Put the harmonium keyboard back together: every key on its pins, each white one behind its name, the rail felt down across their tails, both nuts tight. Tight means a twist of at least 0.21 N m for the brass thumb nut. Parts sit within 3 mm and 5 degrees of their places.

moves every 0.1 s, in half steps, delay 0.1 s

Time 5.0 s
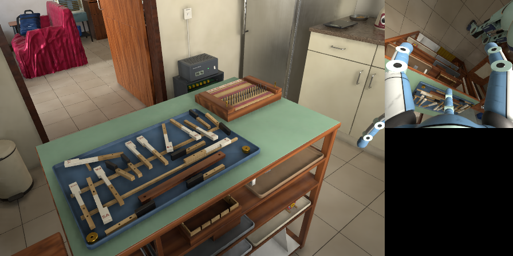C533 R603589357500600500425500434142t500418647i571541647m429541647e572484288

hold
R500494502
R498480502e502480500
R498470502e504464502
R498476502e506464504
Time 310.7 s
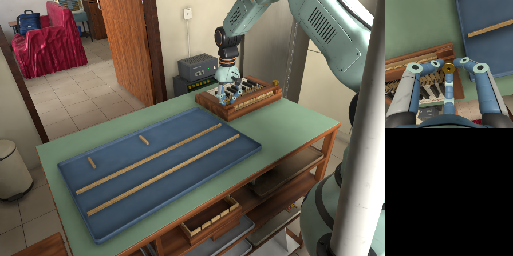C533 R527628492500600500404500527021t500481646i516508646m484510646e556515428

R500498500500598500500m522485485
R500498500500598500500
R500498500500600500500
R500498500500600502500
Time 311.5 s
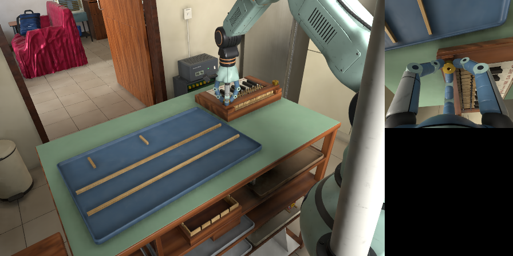C533 R527628492500600500517500598021t500482646i516509646m484510646e556515428

R500498498500600500500
R500498498500600500500
R500498498500598500500
R500498498500596500500i476489485
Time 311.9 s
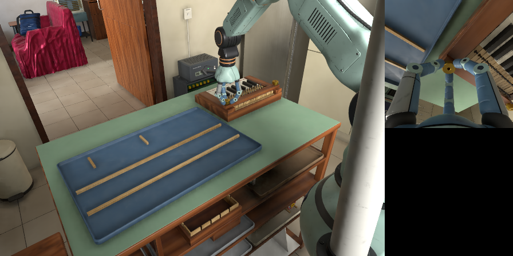C533 R527628492500600500579500561021t500482646i516509646m484510646e556515428

R500498498500584500500
R500498498500572500500
R500498498500560500500
R500498500500550500500i474491485m520482485
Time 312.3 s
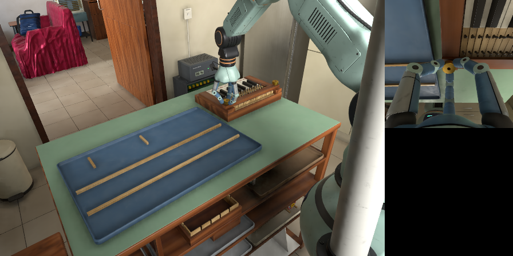C533 R527628492500600500600500503021t500482646i517508646m485511645e556515428

R500498500500542500500
R500498500500538500500i473493485m518480486
R500498500500532500500
R500498500500528500500i472494485m517479486
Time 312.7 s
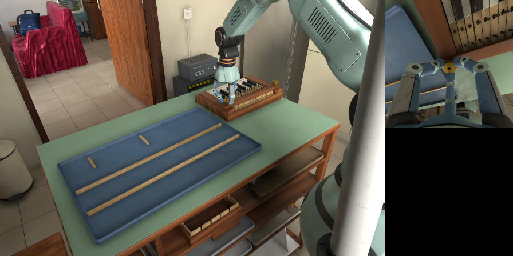C533 R527628492500600500596500470021t500482646i518507646m487512645e556515428

R500498500500522500500
R500498500500518500500i471495484m517478485
R500498500500514500500
R500498498500510498500i471496485m517476485
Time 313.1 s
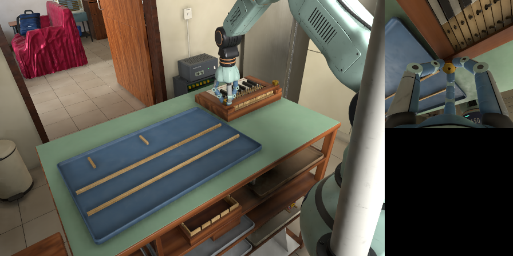C533 R527628492499600500589501455021t500482646i517506646m486513646e556515428

R500498498500506498500
Ri472498485m517475484
hold
R498498496i472499485m517474484
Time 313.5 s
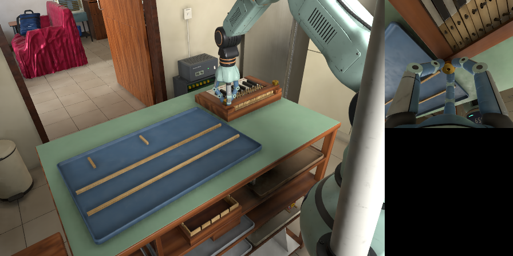C533 R527628492500600500587500451021t500482646i516506645m485513646e556515428

Rt500514493i479496489m516481488
Rt500505498i493499497m505493497
Rt500499500i501500500m499500500
Rt500497500i502502500m497501500
Rt500496500i502503500m496501500
hold
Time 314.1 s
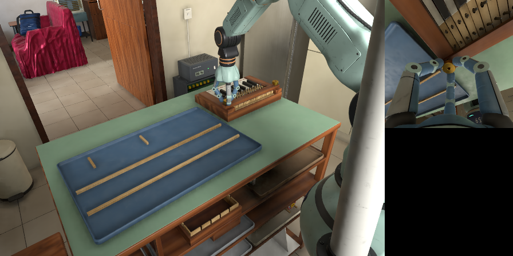C533 R527628492500600500587500451026t500479646i520506646m484514646e556515428

Rt500499500
hold
Ri499500499
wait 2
R500500500500478500500
R500500500500454500500
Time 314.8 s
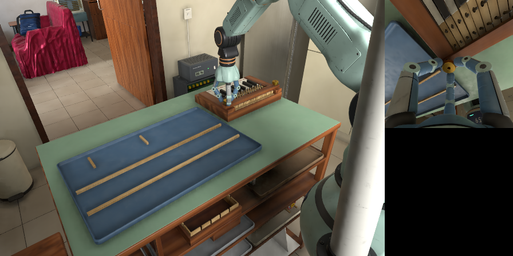C533 R527628492500600500588500453030t500477646i520508645m482515646e556515428

R500500500500430500500
R500500500500418500500
R500500500500430500500
R500500500500450500500
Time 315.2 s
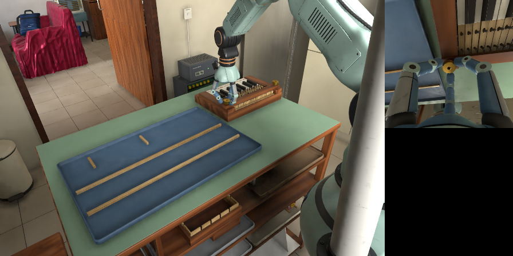C533 R527628492500600500600500502030t500477646i520509645m482515646e556515428

R500500500500476500500i500499500
hold
hold
Rt500504500i497502501m501495500
R500500500500502500500
